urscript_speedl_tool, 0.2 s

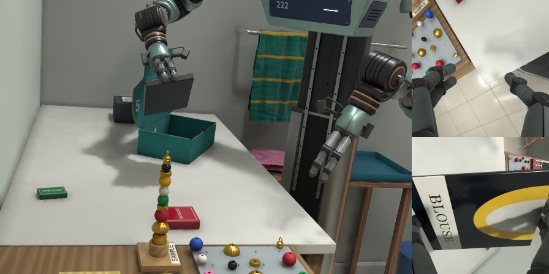R -70 260 1293, 30 75 -59, 7 -63 -77, 126, tips 0 -93 133, 12 91 135, -12 90 135. L 279 325 1007, -38 92 -9, 37 24 90, 76, tips 0 48 146, 12 -46 146, -12 -46 146. Base. Camera 1270, 3 27 96, 99 -11 0

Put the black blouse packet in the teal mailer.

speedl(in_tool([0.092, -0.103, 0.066, 0.43, -0.06, 0.07]), a=5) # right
rq_move(0) # right
set_thumb([0.000, 0.000, 0.000]) # right
set_index([0.000, 0.000, 0.000]) # right
set_middle([0.000, 0.000, 0.000]) # right
speedl(in_tool([0.000, 0.000, 0.000, 0.00, 0.00, 0.00]), a=5) # left
rq_move(101) # left
set_thumb([0.000, 0.000, 0.000]) # left
set_index([0.000, 0.000, 0.000]) # left
set_middle([0.000, 0.000, 0.000]) # left
set_base([0.000, 0.000, 0.00])
